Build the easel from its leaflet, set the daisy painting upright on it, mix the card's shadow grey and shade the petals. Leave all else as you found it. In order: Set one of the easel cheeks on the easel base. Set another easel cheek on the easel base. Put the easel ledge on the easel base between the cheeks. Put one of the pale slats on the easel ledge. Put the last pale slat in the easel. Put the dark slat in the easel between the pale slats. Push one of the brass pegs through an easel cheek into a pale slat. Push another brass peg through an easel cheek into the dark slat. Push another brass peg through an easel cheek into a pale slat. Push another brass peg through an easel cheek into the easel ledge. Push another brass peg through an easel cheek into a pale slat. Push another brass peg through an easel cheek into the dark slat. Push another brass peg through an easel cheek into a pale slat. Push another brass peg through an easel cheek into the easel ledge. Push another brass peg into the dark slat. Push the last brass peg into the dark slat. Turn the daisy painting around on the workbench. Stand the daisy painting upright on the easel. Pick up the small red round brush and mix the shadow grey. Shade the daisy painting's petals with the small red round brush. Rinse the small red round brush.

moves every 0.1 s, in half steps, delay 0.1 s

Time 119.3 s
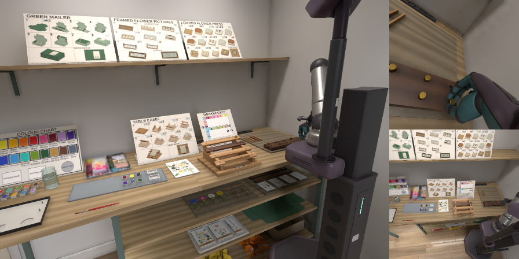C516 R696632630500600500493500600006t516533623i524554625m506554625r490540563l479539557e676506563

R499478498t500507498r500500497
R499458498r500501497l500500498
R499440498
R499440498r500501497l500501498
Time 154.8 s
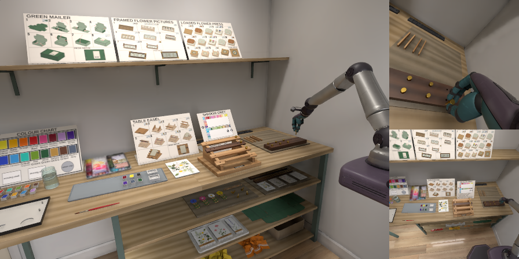C516 R674609611499600503492497600006t516532624i524552625m506554625r490542557l478542552e693511508

R456412404503500503500t500510497l500500499
R452418402503500503500i499496499
R446434396503500503500
R441448388505500503500
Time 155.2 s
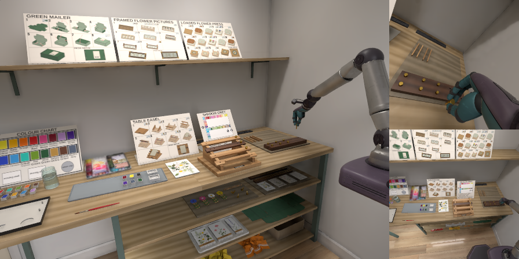C516 R666593595498600506493494600006t516533624i524552625m507555625r490543556l478542551e688497491

R436468385508500502500
R434482383508500502500t500508498i499498499
R430494386507498504500t500509497i499497498m499494497
R426498391507500504500t500507498i499498499m499495498e476482416
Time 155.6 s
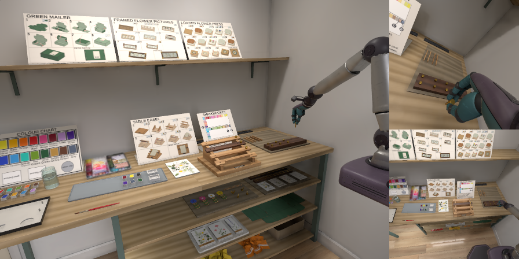C516 R655587576496599510493490599006t516533624i524552625m507555625r490543556l478542551e682489473

R416500399507500504500t500506498e481488429
R405500408509500504500
R394500422509500506500
R385502434511500507500
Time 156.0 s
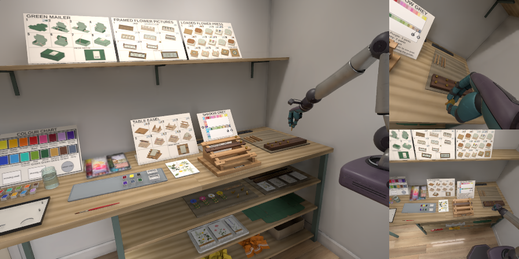C516 R641586559494599515493485599006t516532624i524552625m506554625r490543556l478542551e678487459

R377508447511500505500
R375518456511500505500
R376532467509500504500
R380546476507500504500
